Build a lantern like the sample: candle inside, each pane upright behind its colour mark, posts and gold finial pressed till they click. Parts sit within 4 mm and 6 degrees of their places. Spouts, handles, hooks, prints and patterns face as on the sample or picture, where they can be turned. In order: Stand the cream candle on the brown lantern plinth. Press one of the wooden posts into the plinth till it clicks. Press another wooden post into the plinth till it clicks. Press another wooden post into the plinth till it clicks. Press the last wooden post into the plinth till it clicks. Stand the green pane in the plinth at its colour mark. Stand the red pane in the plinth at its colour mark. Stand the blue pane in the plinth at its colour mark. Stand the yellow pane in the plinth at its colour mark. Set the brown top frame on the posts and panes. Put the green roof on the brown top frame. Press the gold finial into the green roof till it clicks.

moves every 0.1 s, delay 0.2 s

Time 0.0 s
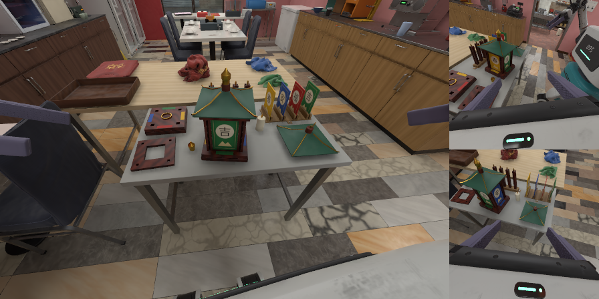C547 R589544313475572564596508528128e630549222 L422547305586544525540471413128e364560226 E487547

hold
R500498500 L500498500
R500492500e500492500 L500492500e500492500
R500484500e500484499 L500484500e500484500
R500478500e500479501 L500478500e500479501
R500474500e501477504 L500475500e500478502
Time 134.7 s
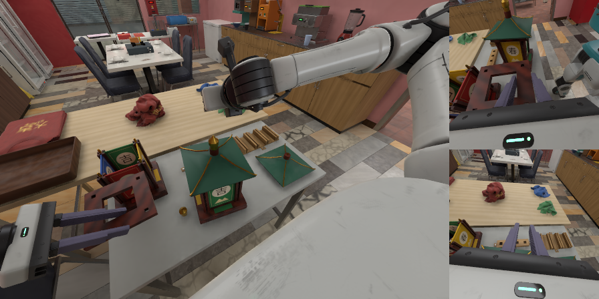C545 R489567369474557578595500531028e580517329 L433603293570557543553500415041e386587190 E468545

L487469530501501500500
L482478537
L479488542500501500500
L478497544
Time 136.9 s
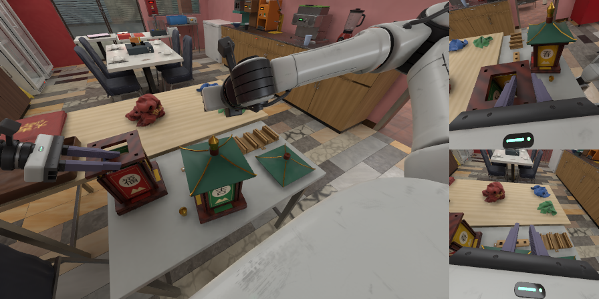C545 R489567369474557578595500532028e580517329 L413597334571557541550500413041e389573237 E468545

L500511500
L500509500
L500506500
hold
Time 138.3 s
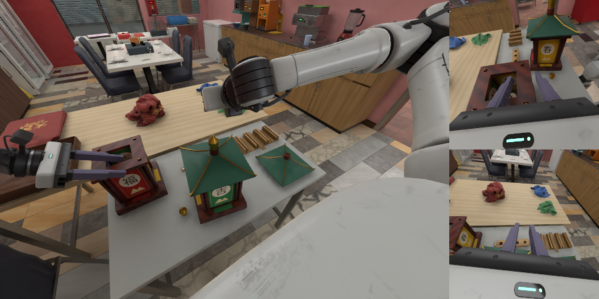C545 R489567369474557578595500532028e581517329 L413603334571557541550500413062e390575236 E468545

R510503506499489499500 L486487491
R513504508497485499500 L482485485499498501500
R515505508497483498500 L480485478498496502500e488500478
R515505509498483498500 L481487470498493504500e486506466
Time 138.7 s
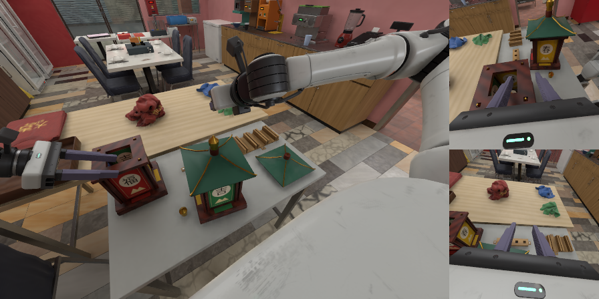C545 R492568370466559574591500542046e590521325 L409600331571557541550500413062e388573235 E468545

R516506509498483498500 L483489464497489505500
R519510510498484498500 L486491458496486504500
R521515513498486499500 L488493455496485503500
R524523516499489499500 L490495453498484502500
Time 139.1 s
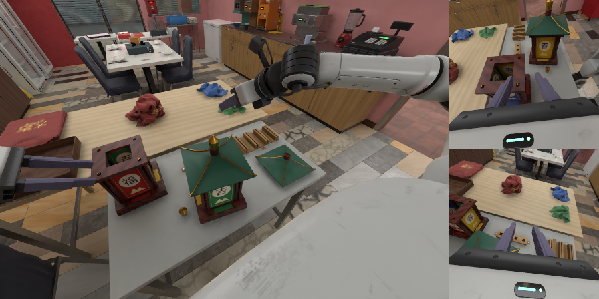C545 R500571375449563558575500566046e607534313 L400593316560564548562501422062e380575213 E468545

R527530518499490498500 L490496452499484501500
R530533518499491498500 L488496453501485499500
R530533518500493498500 L486497457503487497500
R527529514500494499500 L487498467504492496500e506469445
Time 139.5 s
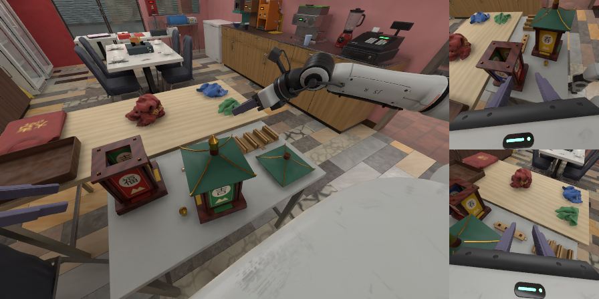C545 R511582383441565547563501578046e613540307 L394591295544567560580501440062e378571181 E468545

R524524509500494499500 L489499477504495497500e507475463
R524523506500494499500 L490499483504496497500e510491473
R530524502500493499500 L491500486503497497500
R537526497500492500500 L492501489502498498500
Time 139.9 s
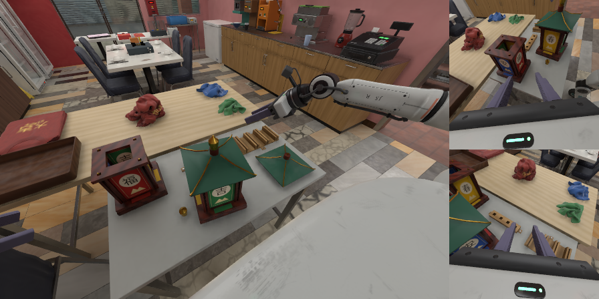C545 R523595388437566541555501584046e615542304 L389590282538561570587501451062e382561162 E468545

R541526493501492500500 L496500494
R542526491501492500500
R542526490500491500500e505501491 L500500500500500500500
R542526489500491500500e503496495
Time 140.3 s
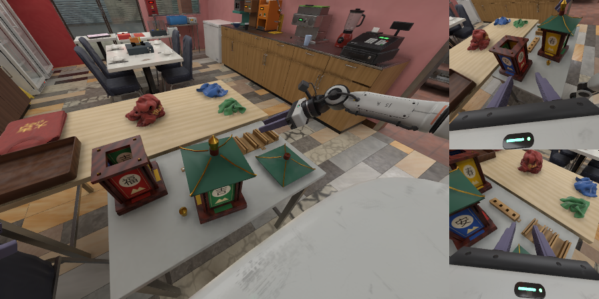C545 R540606386433566534545500589046e618546297 L386590278538558572588500453062e384563159 E468545

R542525489501491501500e500496501 L500501500
R542523489501492501500e499495504
R541520487501494502500e499495503
R539517484502496504500e500496502
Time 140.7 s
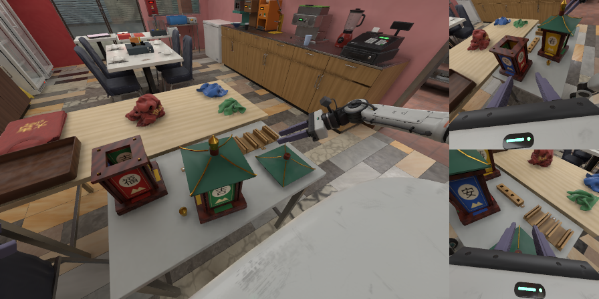C545 R559617382428565525533501594046e618544297 L386590278538558572588500453062e384563159 E468545

R532513485502498505500e499496502
R523510487502500505500e499498503
R510509492e499499505
R501509497500500502500e496499507
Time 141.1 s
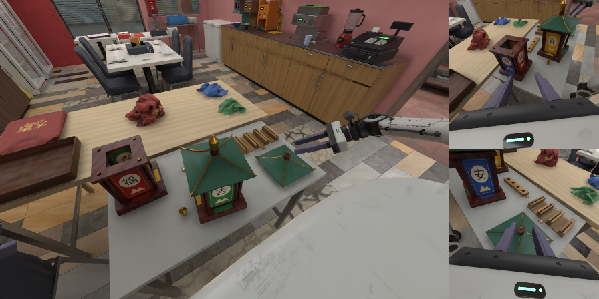C545 R575624375423559523528500596046e618543298 L386590278538558572588500453062e384563159 E468545

R496506500500500501500e497501507
R496504501e498500503
R497502501
hold
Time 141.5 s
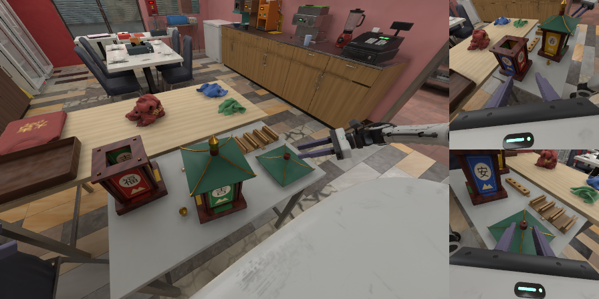C545 R576627374421557523528500596046e617543300 L386590278538558572589500453062e384563159 E468545

hold
hold
hold
R497501501
R494504502
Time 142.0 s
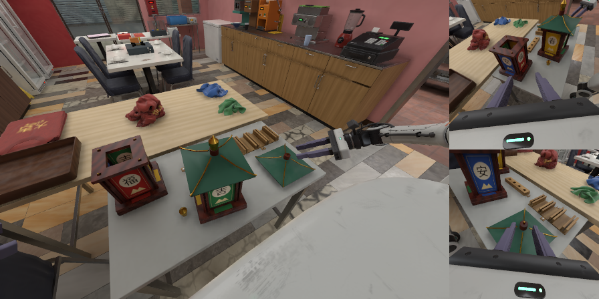C545 R575628374421557523528500596046e617543300 L386590278538558572589500453062e384563159 E468545

R489508503
R485511504
R482513505
R483513505
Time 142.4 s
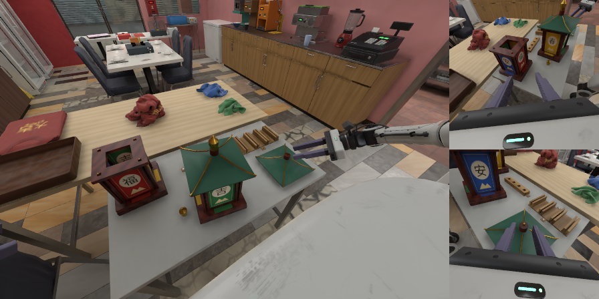C545 R570631375421557523528500596046e615543303 L386590278538558572589500453062e384563159 E468545

R487510504
R492506502
R496502501
hold
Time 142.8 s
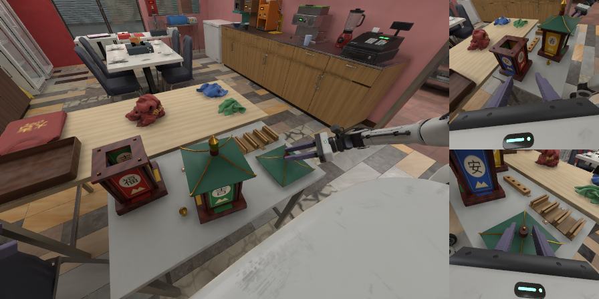C545 R564635377421557523528500596046e612544308 L386590278538558572589500453062e384563159 E468545

hold
hold
R500500500500500500460
R500500500500500500460
R500500500500500500460
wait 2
R500500500500500500469
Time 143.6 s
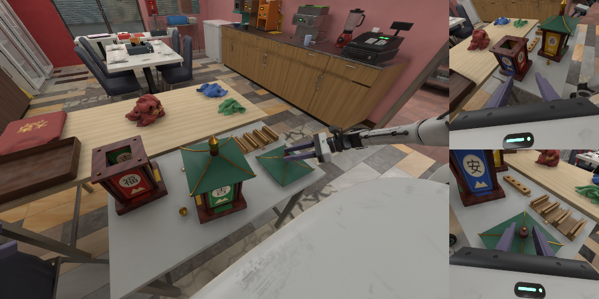C545 R564636377421557523528500596042e612544308 L386590278538558572589500453062e384563159 E468545

hold
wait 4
R500497500
R500492500
R498482501
